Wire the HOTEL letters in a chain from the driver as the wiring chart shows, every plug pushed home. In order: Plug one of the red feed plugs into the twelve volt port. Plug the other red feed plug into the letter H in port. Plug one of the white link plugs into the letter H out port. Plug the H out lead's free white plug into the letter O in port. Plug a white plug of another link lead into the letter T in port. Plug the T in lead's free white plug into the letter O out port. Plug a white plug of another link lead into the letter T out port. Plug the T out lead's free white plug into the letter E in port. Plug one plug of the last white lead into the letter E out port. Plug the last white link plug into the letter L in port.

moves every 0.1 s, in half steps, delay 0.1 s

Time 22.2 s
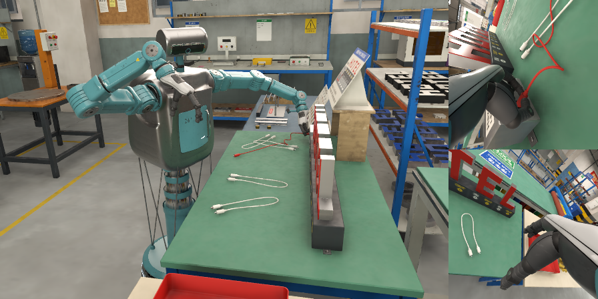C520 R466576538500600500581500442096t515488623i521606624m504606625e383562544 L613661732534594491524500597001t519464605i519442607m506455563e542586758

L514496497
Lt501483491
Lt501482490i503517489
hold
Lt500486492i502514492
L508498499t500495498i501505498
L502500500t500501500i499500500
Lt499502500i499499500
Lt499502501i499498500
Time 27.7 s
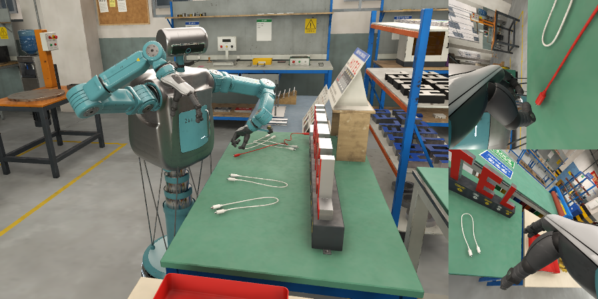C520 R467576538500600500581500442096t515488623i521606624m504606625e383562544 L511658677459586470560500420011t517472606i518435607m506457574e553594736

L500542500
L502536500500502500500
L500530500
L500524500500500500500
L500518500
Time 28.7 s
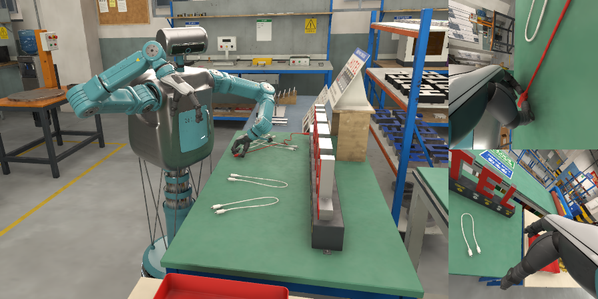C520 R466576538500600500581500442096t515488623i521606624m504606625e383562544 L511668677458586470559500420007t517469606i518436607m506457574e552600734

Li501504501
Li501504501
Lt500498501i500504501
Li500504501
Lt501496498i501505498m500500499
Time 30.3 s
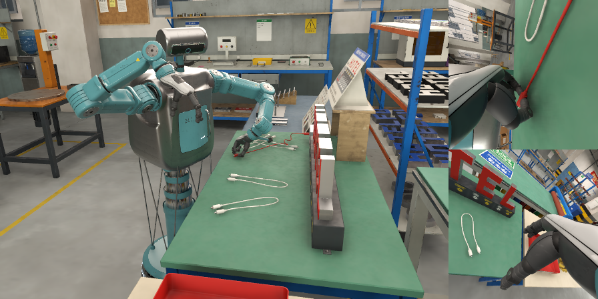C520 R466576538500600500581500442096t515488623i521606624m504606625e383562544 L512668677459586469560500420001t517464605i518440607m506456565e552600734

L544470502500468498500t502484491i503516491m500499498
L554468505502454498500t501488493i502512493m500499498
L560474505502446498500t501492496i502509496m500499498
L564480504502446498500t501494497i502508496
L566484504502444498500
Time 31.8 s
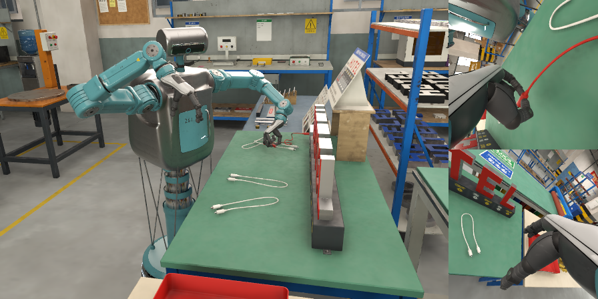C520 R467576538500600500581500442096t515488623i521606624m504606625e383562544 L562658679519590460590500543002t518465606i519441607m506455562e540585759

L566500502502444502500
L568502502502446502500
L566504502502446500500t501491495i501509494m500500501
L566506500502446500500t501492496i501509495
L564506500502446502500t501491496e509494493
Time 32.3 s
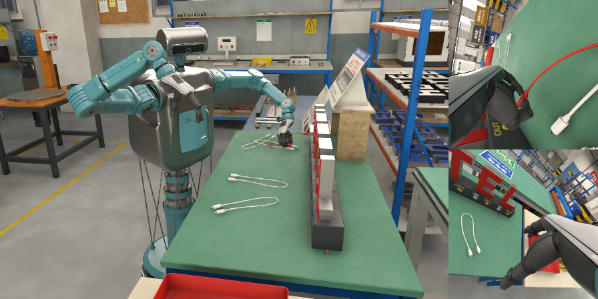C520 R467576538500600500581500442096t515488623i521606624m504606625e383562544 L580659681534591476559500581002t518465605i518441607m506455562e539585760

L560508499502448502500t501489494i502511493e511496489
L556506497502454502500t501487493i503513492
L547510496500470502500t501485492i503515491
L541510496500484500500t502483490i504516489
L524508498t502487493i503513492m500500499
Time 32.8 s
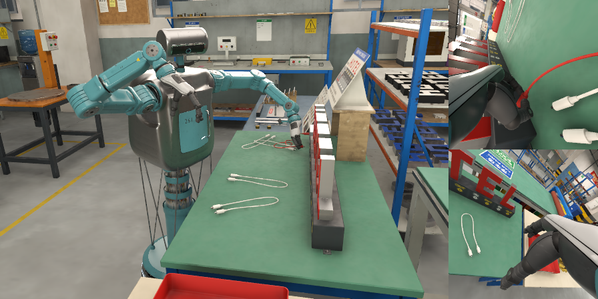C520 R467576538500600500581500442096t515488623i521606624m504606625e383562544 L595661681538592490525500597001t518465605i519441607m506455563e542585757

Lt501491496i502509495m500499498
Lt501493497i502507496m500499499
hold
Lm500500501
hold
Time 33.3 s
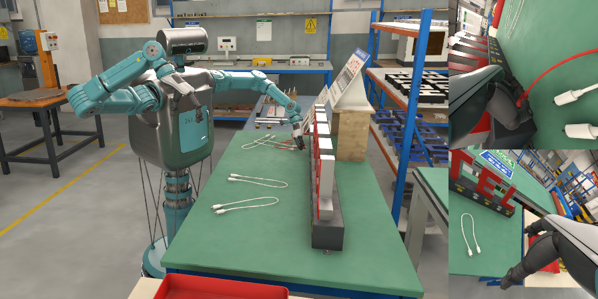C520 R467576538500600500581500442096t515488623i521606624m504606625e383562544 L597661680539592491523499597002t518465606i519441607m506454562e544586756

hold
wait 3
L502496498500498502500
L506492499500496504500
L510492497500496504500
L512496497
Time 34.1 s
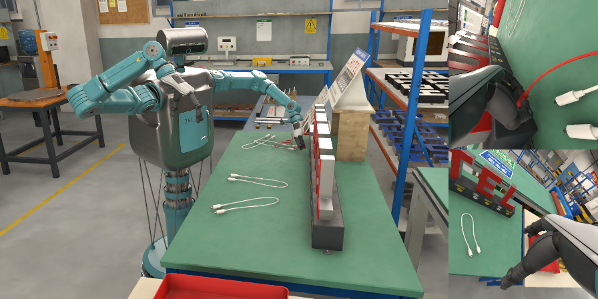C520 R467576538500600500581500442096t515488623i521606624m504606625e383562544 L597661680537592492522500598002t518465606i520441607m506454562e544586755

L510500497
L510500497
L510500499
L508500499
L506500499t501491496i501510494
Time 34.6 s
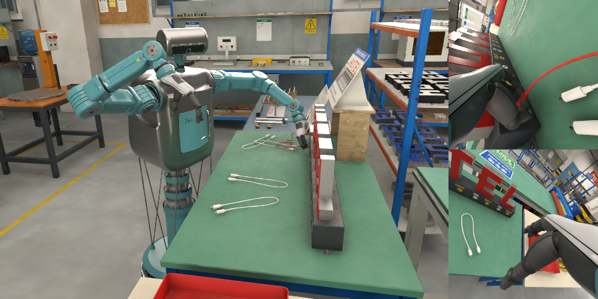C520 R467576538500600500581500442096t515488623i521606624m504606625e383562544 L600660680537593492521500598002t518465606i520441607m506454562e545586754

Lt501489495i501511493
Lt501487494i501513492
Lt502485492i503515490
L504500500500500500500t501483491i501516489
Lt502482490
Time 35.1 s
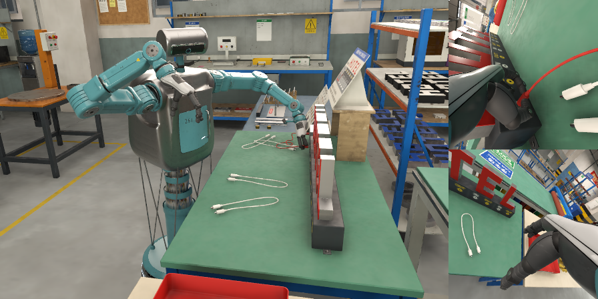C520 R467576538500600500581500442096t515488623i521606624m504606625e383562544 L600660680537593492521500598001t518465606i524443607m506454562e545587753

Li502516489
hold
hold
hold
hold
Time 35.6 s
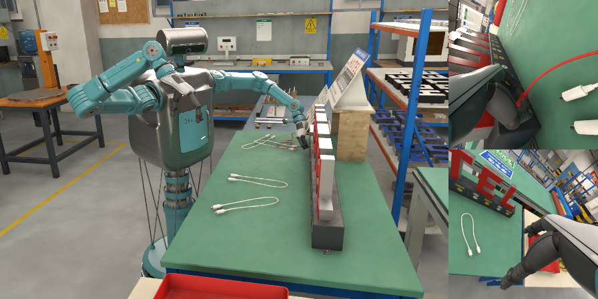C520 R467576538500600500581500442096t515488623i521606624m504606625e383562544 L600661679536593492522500598001t518464606i518442607m506454562e545587753

hold
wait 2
L508496501
L510496501
L512496501
L516498501
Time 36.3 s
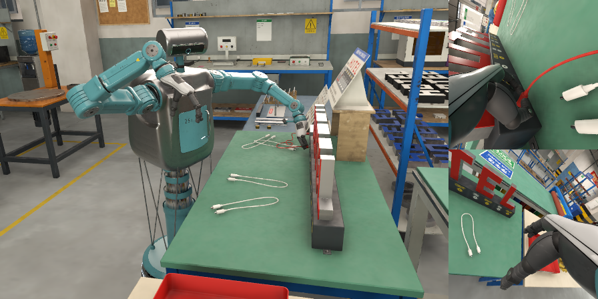C520 R466576538500600500581500442096t515488623i521606624m504606625e383562544 L600660679536593492522500598001t519464605i518442607m506454562e545587753

L518498502
L518496502
L520496502
L522496502
L522496502
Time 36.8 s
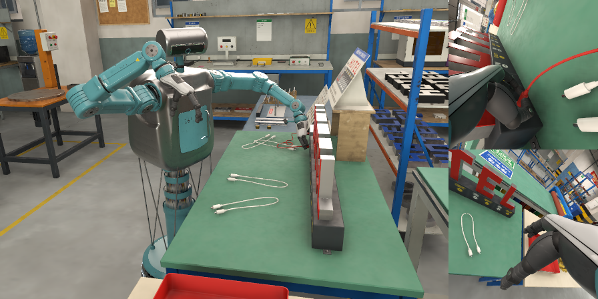C520 R466576538500600500581500442096t515488623i521606624m504606625e383562544 L601660679536593492522500597001t519464605i518442607m506454562e546587752

hold
L516496501
hold
Lt500484491i504517489
hold
L512496501t500491496i502509495
L506498501t500499500i500501500
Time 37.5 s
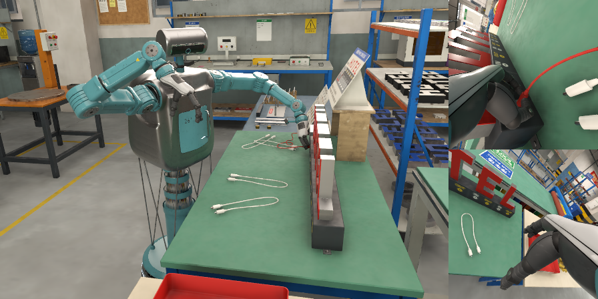C520 R466576538500600500581500442096t515488623i521606624m504606625e383562544 L602661679536593492523500597001t519464605i518442607m506454562e546587751

L502500500t500501500i500499500
Lt500502500i499499500
Lt500502501i500498500
Lt500503500i500498500
Lt500504500i500496500
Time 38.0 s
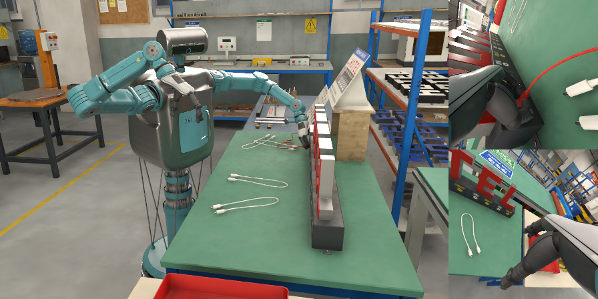C520 R467576538500600500581500442096t515488623i521606624m504606625e383562544 L602660679537593492522500598005t519466606i518439607m506454562e546587752

hold
Lt499502500i499497500m500501505
L498498502t498501500m500502507
L485486511500496500500t498501500m500500507
L472472524500488498500m500500506
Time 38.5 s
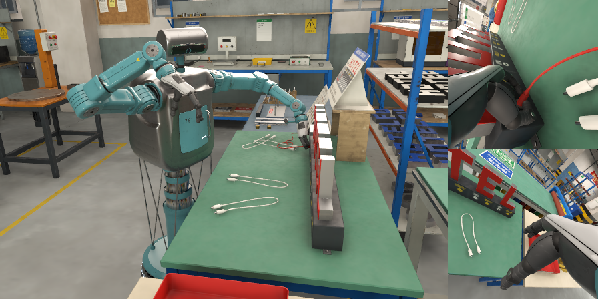C520 R467576538500600500581500442096t515488623i521606624m504606625e383562544 L602660679537593492522500598010t519471606i518435607m506456566e546587752

L460466545500478496500m500500505
L452468562500468496500i500500501m500501504
L451476574498462496500m500500502
L455482576499462494500m500500501
L457490580501462494500
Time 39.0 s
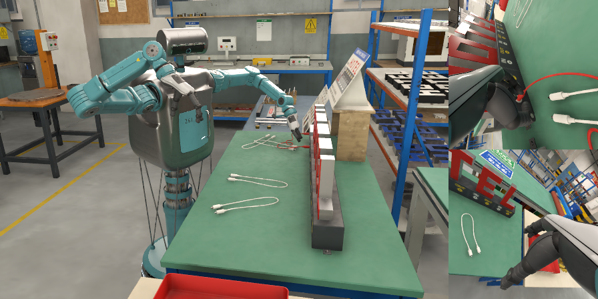C520 R467576538500600500581500442096t515488623i521606624m504606625e383562544 L592653692541591501500500600011t517471606i517434608m506456574e533580767

L457492580500462496500
L458496583500462496500e422486543
L460498583501462494500
L462500585503460494500
L462504585502460496500
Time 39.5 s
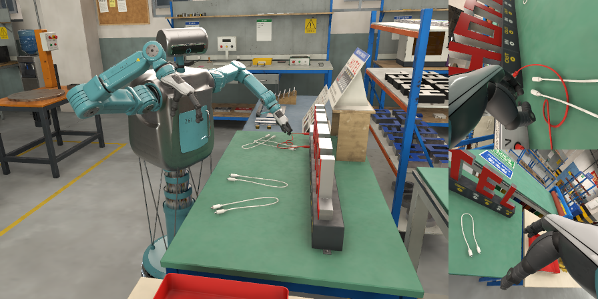C520 R467576538500600500581500442096t515488623i521606624m504606625e383563544 L581651714543589515466500594011t517471606i518435608m506456574e513574779

L464506585502462496500
L464508583505462494500e412522518
L467510577505464494500e419528511
L472514570504470496500e431524506
L479518556502480498500e450516501
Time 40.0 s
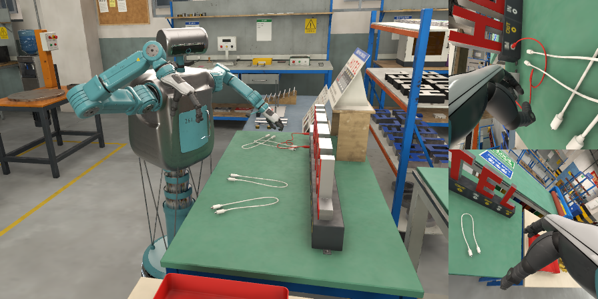C520 R467576538500600500581500442096t515488623i521606624m504606625e383562544 L571652736539587532436500577011t517471606i518435608m506456574e491579785

L484520541502488500500e464514501
L492514523e484504501
hold
L500500500
hold
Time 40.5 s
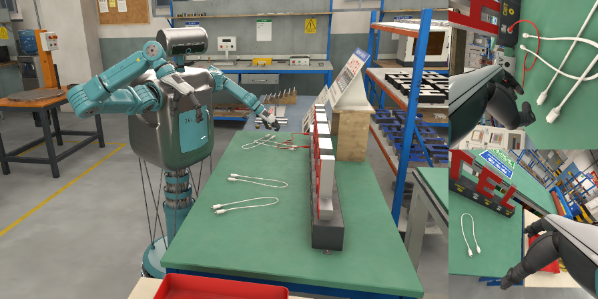C520 R467576538500600500581500442096t515488623i521606624m504606625e383562544 L568656746536586537428500570011t517471606i518435608m506456574e483581785

hold
L500516498
L502534498
L502544498
L500542498
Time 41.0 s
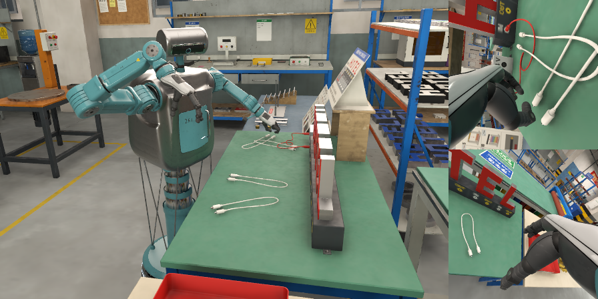C520 R467576538500600500581500442096t515488623i521606624m504606625e383562544 L568661745536586537428500570011t517471606i518435608m506456574e484584785

L502532496500500498500
L507520493
L509514493
L509512493
L505514494t500501501
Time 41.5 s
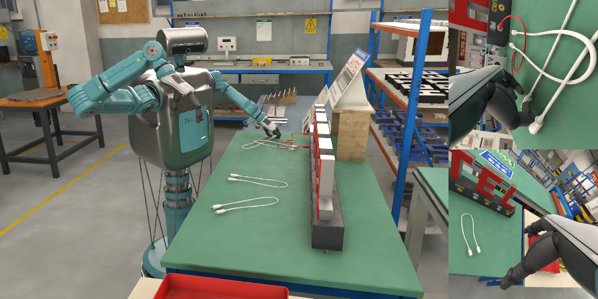C520 R467576538500600500581500442096t515488623i521606624m504606625e383562544 L569667744536585537428500570011t517471606i518435608m506456574e485590784

L502516496
L502510498
Lt501497500i500502500
Lt501495500i500504501
hold
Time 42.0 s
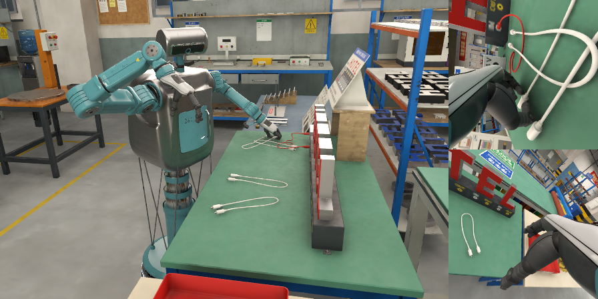C520 R467576538500600500581500442096t515488623i521606624m504606625e383562544 L570668743537585537428501570009t517471606i518436607m506456574e487592783

Li501504501
Li500504501
Lt500498501i500504501
Lt501501500i500500501
Lt501495497i501506497m500500499
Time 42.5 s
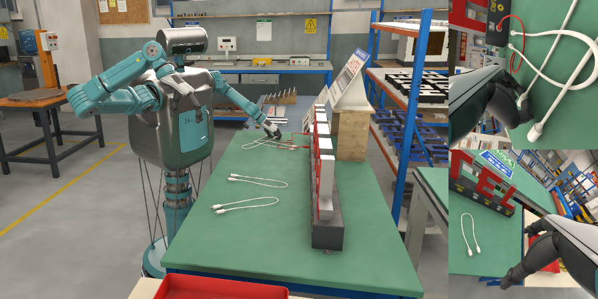C520 R467576538500600500581500442096t515488623i521606624m504606625e383562544 L570668743537585537429501570003t517467606i518440608m506456574e487592783

Lt502487493i503513493m500500497
Lt503482490i504517490
Lm500500497
Lt502483491i502518490m500500497
Lm500500497
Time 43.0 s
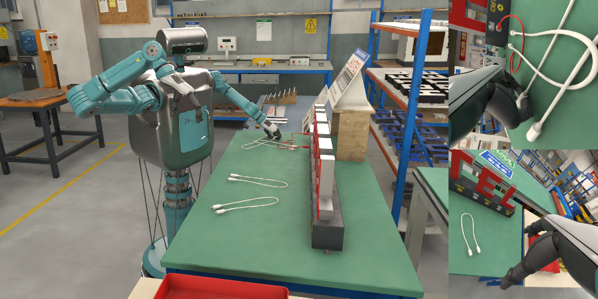C520 R467576538500600500581500442096t515488623i521606624m504606625e383562544 L570669743537585537429501570001t518464605i518441606m507456571e487592783

Lm500500497
Lm500500497
hold
L494498501t502483490m500500497
L486476497500504502500
L482452478500514502500
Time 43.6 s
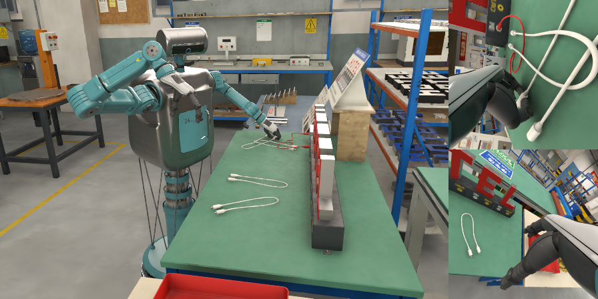C520 R467576538500600500581500442096t515488623i521606624m504606625e383562544 L570668743536586537428501570001t518464605i519441607m507456566e487592783

L481436448498526504500t501487493i502515491m500499498
L487440423497532506500t501491495i502511493m500499497e534446503
L494454407497534506500t501492496i501510494m500499498
L501466400498536504500t501493496
L507476396497536506500t501494497i500508495
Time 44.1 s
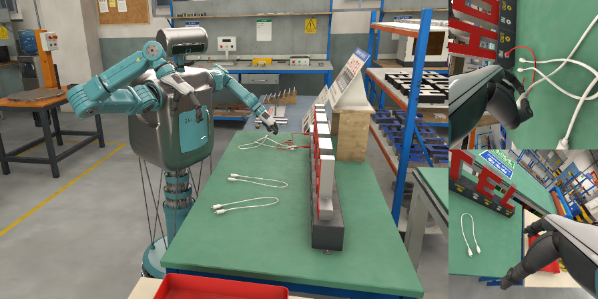C520 R467576538500600500581500442096t515488623i521606624m504606625e383562544 L566655728540588527445500584001t518465605i520442608m507455562e492579784

L511484395497534506500
L517490395497534506500
L521494396497534506500
L523498396497536506500
L529504396497536506500
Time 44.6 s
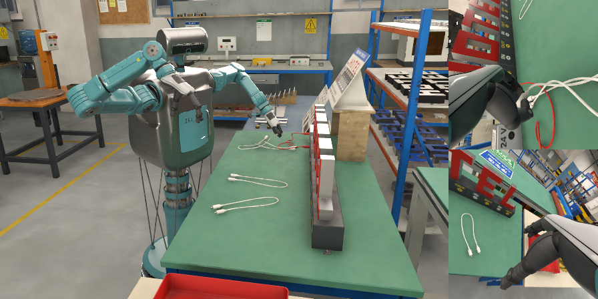C520 R467576538500600500581500442096t515488623i521606624m504606625e383562544 L570651700542590512474499597002t518465605i519442607m507455562e517577777

L533510399499534506500
L539516401499534506500t501492497i501509495m500500501
L546520408500534504500t501490496i502511493
L552526418500534504500t502488495i503512492e572514416
L556530433500530504500t502486493i503514491
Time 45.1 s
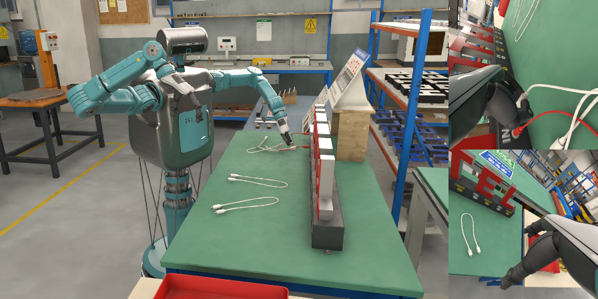C520 R467576538500600500581500442096t515488623i521606624m504606625e383562544 L579654673539592499506499600002t518465605i518442607m507455563e540582760

L555530451500522502500t502484492i503516489
L545528470500514502500t502483491i503517488
L530520485
L512510495t502482490i503519487
Lt502483491i503518488
